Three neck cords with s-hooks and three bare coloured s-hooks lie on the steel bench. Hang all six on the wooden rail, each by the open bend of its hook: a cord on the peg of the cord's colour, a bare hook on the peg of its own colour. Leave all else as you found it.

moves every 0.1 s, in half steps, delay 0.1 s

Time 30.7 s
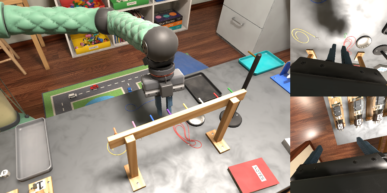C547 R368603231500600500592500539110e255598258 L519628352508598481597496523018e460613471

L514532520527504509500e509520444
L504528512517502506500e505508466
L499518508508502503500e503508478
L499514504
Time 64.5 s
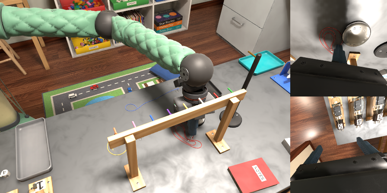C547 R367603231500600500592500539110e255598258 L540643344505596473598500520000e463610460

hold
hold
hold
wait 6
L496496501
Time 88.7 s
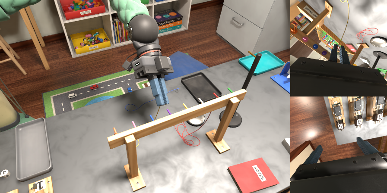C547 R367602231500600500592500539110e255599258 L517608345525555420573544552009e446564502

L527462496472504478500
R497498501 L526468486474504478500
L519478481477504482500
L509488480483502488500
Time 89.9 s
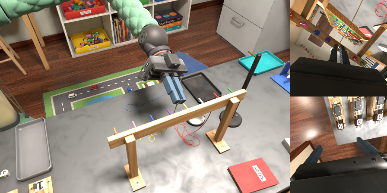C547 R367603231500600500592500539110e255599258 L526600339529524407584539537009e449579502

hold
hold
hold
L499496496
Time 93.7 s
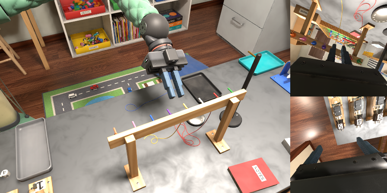C547 R367603231500600500592500539110e255599258 L525606349526546415591517537017e446572505

L504522539534514486500
L504520537534516488500
L504520537533516490500
L504522539533518490500
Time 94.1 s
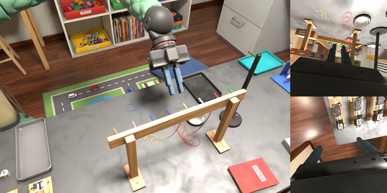C547 R367603231500600500592500539110e255599258 L527611357523564426596499529017e445570505

L503522541533520490500
L504520539532520492500
L505518540532520492500
L505520540532522494500
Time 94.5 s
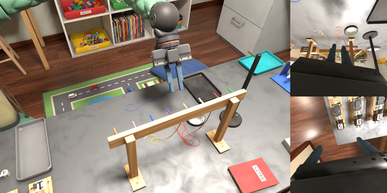C547 R367603231500600500592500539110e255599258 L528617366518579441598487513017e446570503

L504520539533522496500
L504520539533522496500
L503520541531524496500
L503518541530524498500
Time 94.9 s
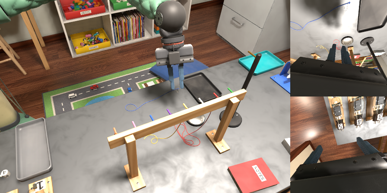C547 R367603231500600500592500539110e255599258 L529622374513590459598483493017e448571500

L503518541529524501500
L504520539529524501500
L504522537529526501500
L501526534530526504500
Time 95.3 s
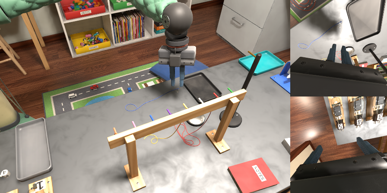C547 R367603231500600500592500539110e255599258 L531627383507597477595487472017e450573497

L500528530528524505500
L499526523522520503500
L499522515516514503500
L497518508510508501500
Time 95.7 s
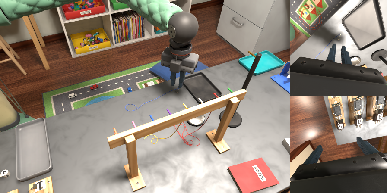C547 R368603231500600500592500539110e255599258 L532634389501600496589497454017e453578492

L497514503
L497506501
L497500501
hold
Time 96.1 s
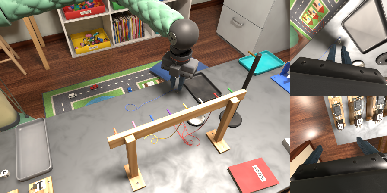C547 R367603231500600500592500539110e255599258 L532637390500600500587500450017e454580491

hold
L495506490500502500500
L492518480
L494522485500502500500
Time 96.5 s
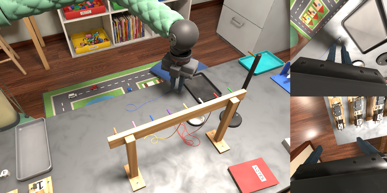C547 R367602231500600500592500539110e255599258 L531638389500600500587500450017e454581490

L497516497
L497510501
L496506501
L497504501
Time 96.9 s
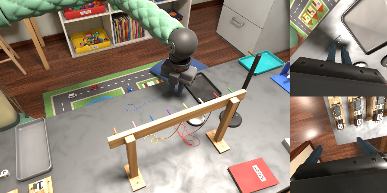C547 R368603231500600500592500539110e255599258 L531643387500600501586500449017e455582489

L499500504
L501498509
L504498514
L505498516
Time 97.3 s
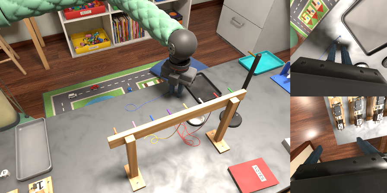C547 R367603231500600500592500539110e255599258 L531644387500600500586500449017e455582489

L504498518
L506498519500500500500
L505498516
L504498514
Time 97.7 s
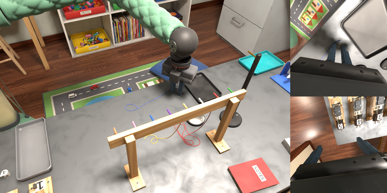C547 R367603231500600500592500539110e255599258 L533644390500600500586500449017e454580491

L502498511
hold
L500498506
hold
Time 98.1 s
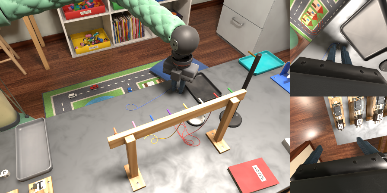C547 R367603231500600500592500539110e255599258 L533644392500600500586500449017e454579491

hold
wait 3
L499498502500500500497
hold
hold
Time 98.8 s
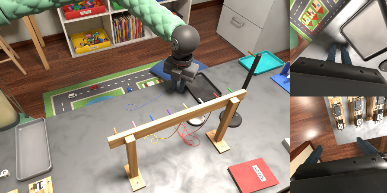C547 R367603231500600500592500539110e255599258 L534644392500600500586500449015e454579491

L499498504501498498497
hold
L499498504500500500497
L497498501
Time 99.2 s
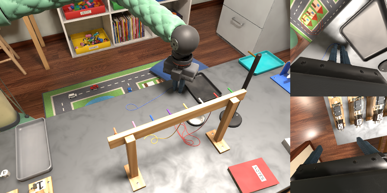C547 R367603231500600500592500539110e255599258 L534644392500600500586500449010e454579492

hold
hold
hold
L498478499498498499500
L497458497492494497500
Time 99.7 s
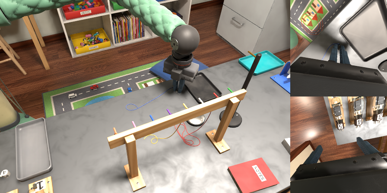C547 R367603231500600500592500539110e255599258 L534644392500600500586500449009e454579491

L493444489484488492500
L486442480476482490500
L479446468472480490500
L476454460471480492500
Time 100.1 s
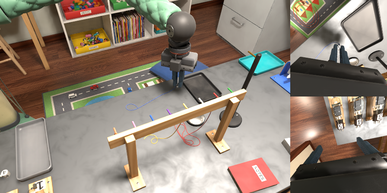C547 R367602231500600500592500539110e255599258 L532633389506599487591489459009e451573496

L473464455470480494500
L470468452470480496500
L468466451468480495500
L467466453468480495500
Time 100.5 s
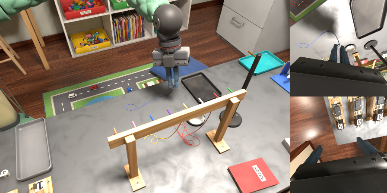C547 R368603231500600500592500539110e255599258 L527626379514593467595478477009e447568501

L466466450467480497500
L468466451469482498500
L468468451468484500500
L467466453466484499500
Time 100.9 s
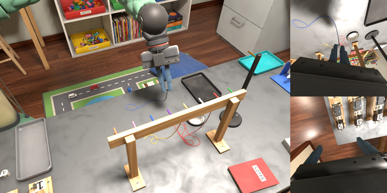C547 R367602231500600500592500539110e255599258 L520620368522583449596473497009e444565505

L467466453466484501500
L467466453466484501500
L467466453466484501500
L467464453465486503500
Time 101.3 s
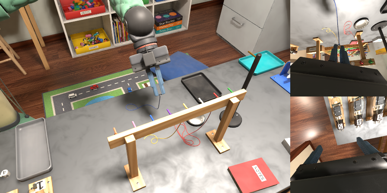C547 R367603231500600500592500539110e255599258 L514613357529569433596475515009e442564508

L467464453465488503500
L467464453465488503500
L467466453465490505500
L471466454466490505500
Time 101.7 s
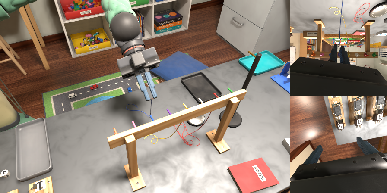C547 R367603231500600500592500539110e255599258 L507606347534551421594483530009e442563508

L477468450465490505500
L483472450466492505500
L494478456471496505500
L503486467480496504500
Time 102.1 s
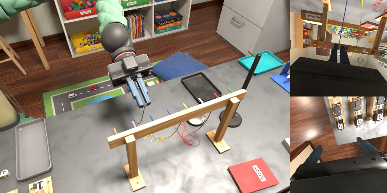C547 R367603231500600500592500539110e255599258 L503601336538532413592496538009e445571506

L505494479489498502500
L503496486
L501494490
L501494492
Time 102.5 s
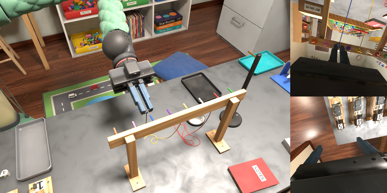C547 R367603231500600500592500539110e255599258 L505600331538526411592500539009e448578502

L501496496
hold
L498496499
hold
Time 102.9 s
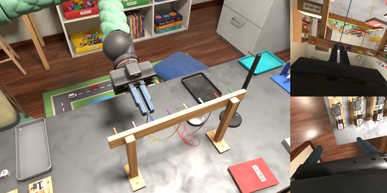C547 R367603231500600500592500539110e255599258 L506600330538526411592500539009e449579501

hold
hold
hold
L499496497
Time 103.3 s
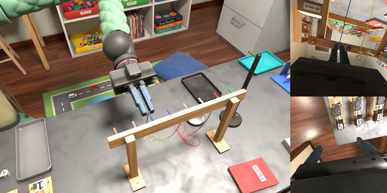C547 R367603231500600500592500539110e255599258 L506600330538526411592500539009e449579501

L500496494
L499498491
L500498494
L499496496
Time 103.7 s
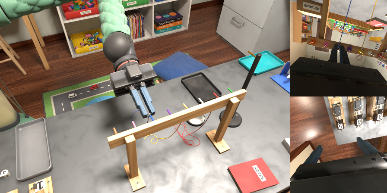C547 R367603231500600500592500539110e255599258 L506600328538526411592500539009e450580499

L499494496
L500496494
L501496492
L499496489
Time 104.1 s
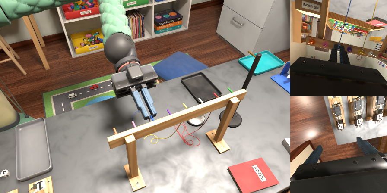C547 R367603231500600500592500539110e255599258 L507600327538526411592500539009e451580498

L502496488
L503496486
L504496489
hold
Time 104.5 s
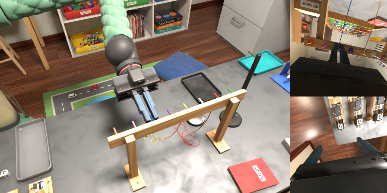C547 R367603231500600500592500539110e255599258 L508600324538526411592500539009e452582496

hold
hold
hold
hold
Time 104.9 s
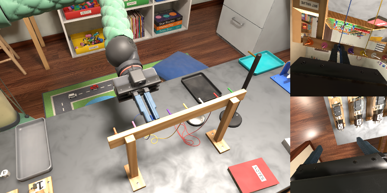C547 R367603231500600500592500539110e255599258 L508600324538526411592500539009e453583495

hold
hold
L496496499
hold
L496496501
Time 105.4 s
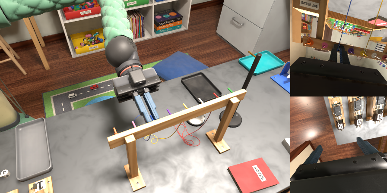C547 R367603231500600500592500539110e255599258 L508600323538526411592500539009e453583495

hold
hold
L497498501500500500508
hold
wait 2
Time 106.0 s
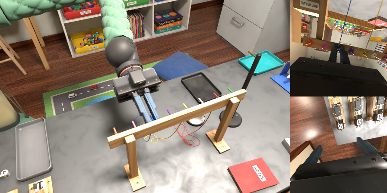C547 R367603231500600500592500539110e255599258 L508600323538526411592500539017e453583495

hold
hold
hold
hold
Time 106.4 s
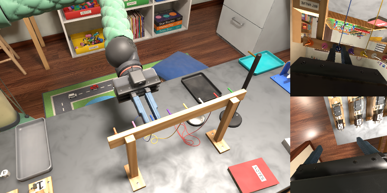C547 R367603231500600500592500539110e255599258 L508600323538526411592500539017e453583494

L489496520
L482496540500500500540
L479494562498500499540
L481494576498500499540e468470550
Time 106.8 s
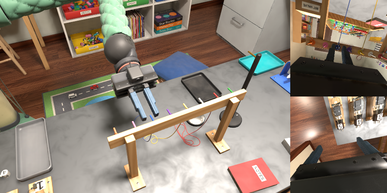C547 R368603231500600500592500539110e255599258 L506600329538526411592500539032e451580498

L491496582500500500540e466470552
L502498581500500500540e463458547
L507498568500500500528e470456532
L503498552e479464518
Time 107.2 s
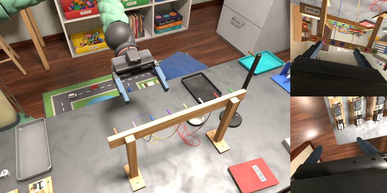C547 R367603231500600500592500539110e255599258 L506600346539525411592500540110e441572512

L502494530e492476504
L501498517e499486497
L501498511e502490494
Le506496489
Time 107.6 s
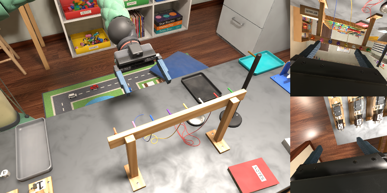C547 R367603231500600500592500539110e255599258 L507601352538526411592500540110e437566517

hold
L496496501
hold
hold
L497498501
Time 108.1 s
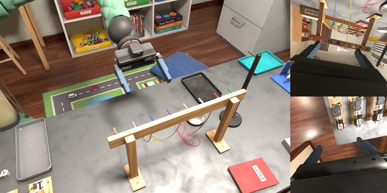C547 R367603231500600500592500539110e255599258 L507600353538526411592500540110e436565517

hold
hold
hold
hold
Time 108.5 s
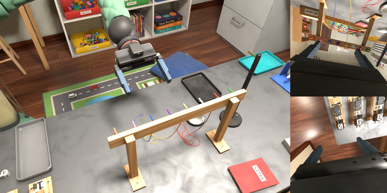C547 R367603231500600500592500539110e255599258 L507600353538526411592500540110e436565517

hold
hold
hold
hold
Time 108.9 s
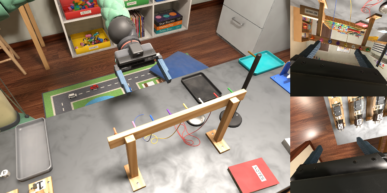C547 R367603231500600500592500539110e255599258 L507600353538526411592500540110e436565517

done
